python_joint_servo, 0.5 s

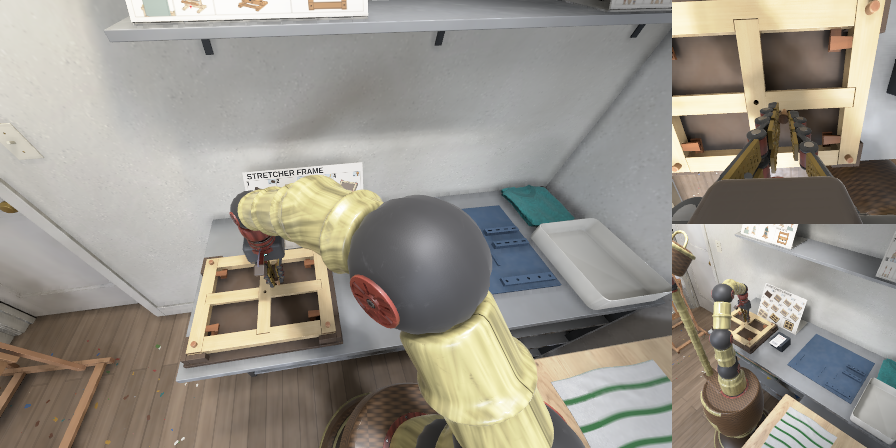R joints -42 5 31 90 -1 55 35, 436 365 944, 0 -2 -100, 14 -99 2, 12. Torso joints 119. Base. Camera 54 195 1608, 66 -1 -75, -1 -100 0
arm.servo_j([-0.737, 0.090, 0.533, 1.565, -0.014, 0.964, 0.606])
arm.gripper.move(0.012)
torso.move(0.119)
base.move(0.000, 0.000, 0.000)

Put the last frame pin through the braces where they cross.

arm.servo_j([-0.800, 0.181, 0.540, 1.498, -0.001, 0.923, 0.662])
arm.gripper.move(0.000)
